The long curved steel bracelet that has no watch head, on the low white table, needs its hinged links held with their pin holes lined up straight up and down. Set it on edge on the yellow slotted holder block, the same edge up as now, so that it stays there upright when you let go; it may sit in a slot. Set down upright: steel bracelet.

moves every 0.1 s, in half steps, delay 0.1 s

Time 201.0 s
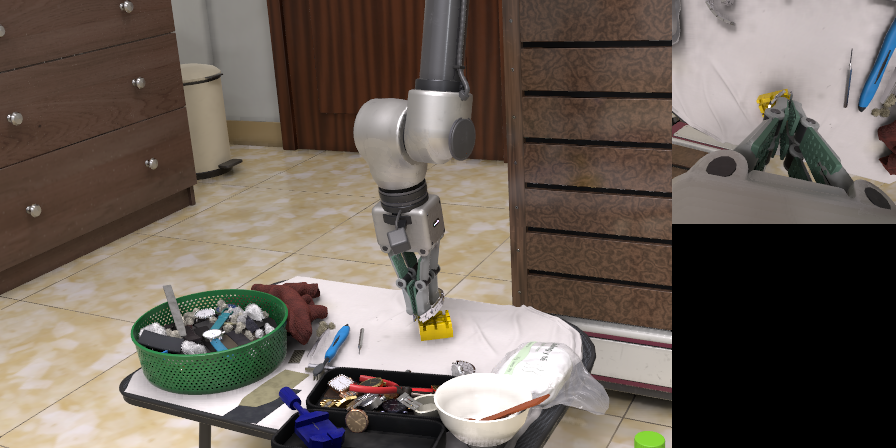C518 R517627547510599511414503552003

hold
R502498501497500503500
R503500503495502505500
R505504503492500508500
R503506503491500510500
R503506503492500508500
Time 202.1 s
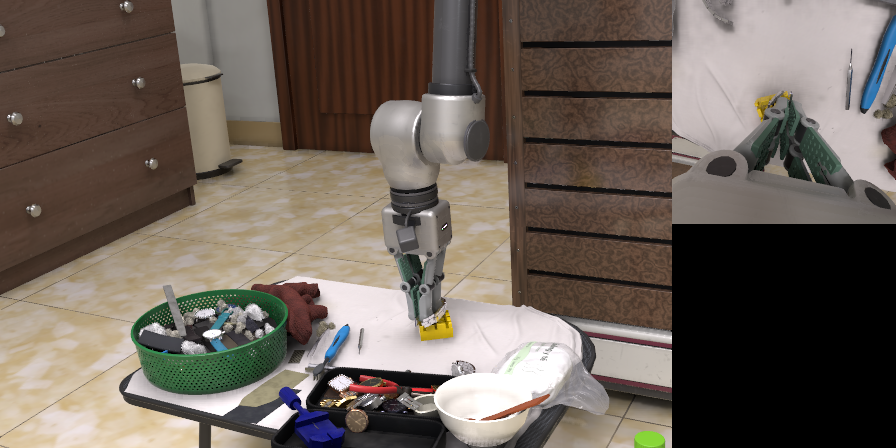C518 R518630548503600502414501552003

R502502501
R502502501
R500496500
hold
hold
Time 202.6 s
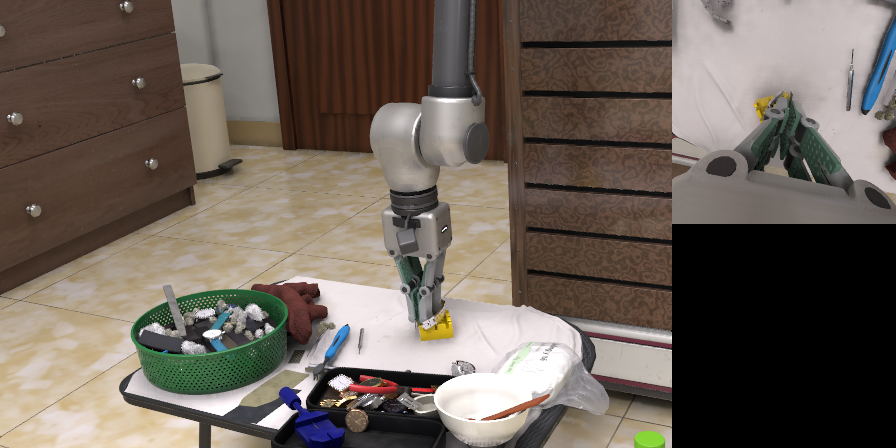C518 R517631548503600502414501552003

hold
R502496501
hold
hold
R500496500500500500510
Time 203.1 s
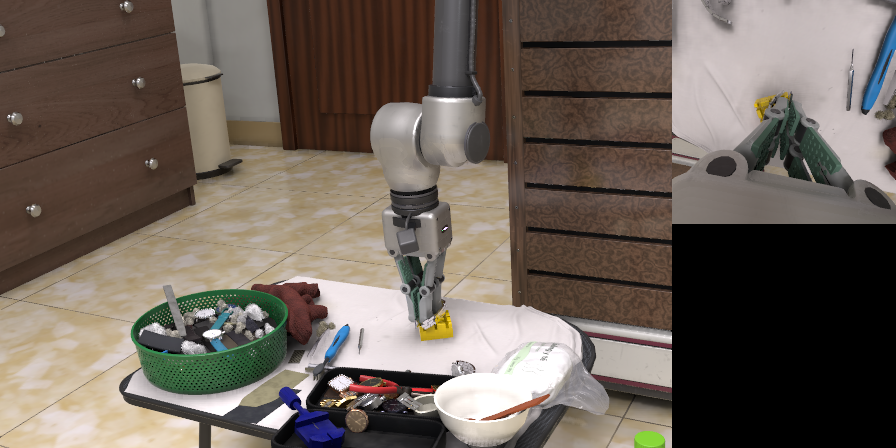C518 R518631548503600502414501552003

R500498500500500500505
hold
hold
R502496501
hold
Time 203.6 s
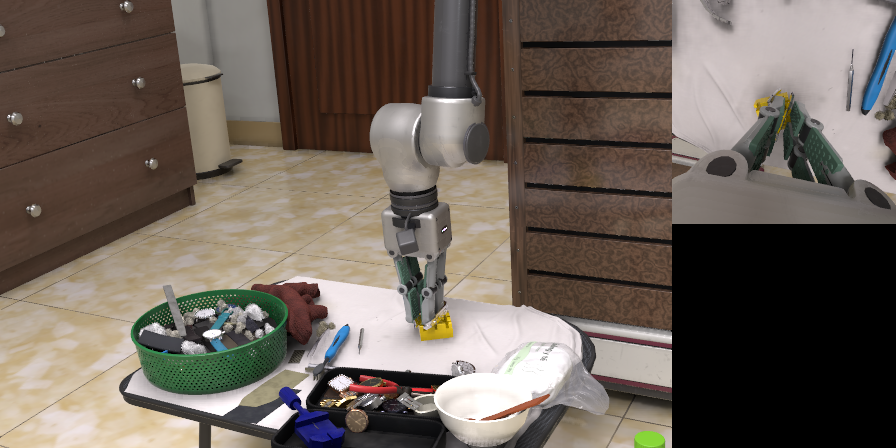C518 R518631548503600503414501552011

hold
R500492500
R500486500
R500472500
R502460501
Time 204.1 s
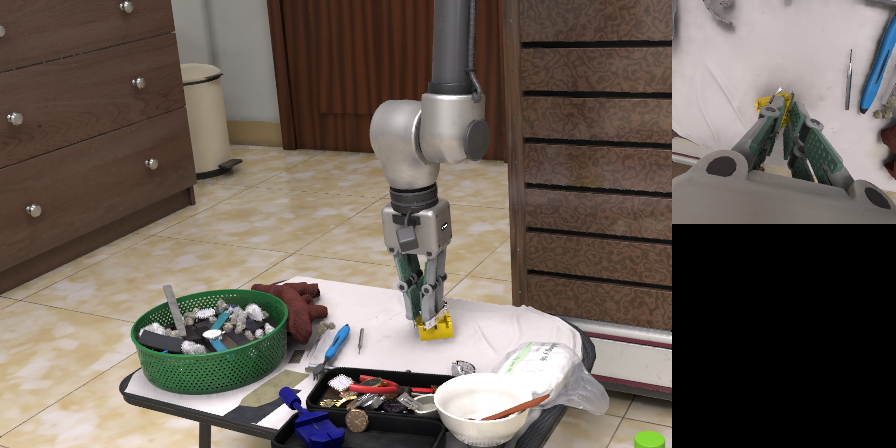C518 R518629548503600502414501552011

R500440500499500502500
R502426501499500502500
R500412500497500503500
R502410501
R500424500498500501500
